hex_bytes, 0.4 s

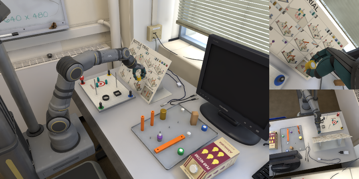R 20 648 996, 0 100 -1, 89 0 46, 23, tips 13 20 104, 20 56 106, 6 56 105. Base. Camera 1541, -1 60 80, 100 1 0

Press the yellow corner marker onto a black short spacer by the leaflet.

CB67317D680281057DE5C7FF7A980E80181980C80581A802800800800
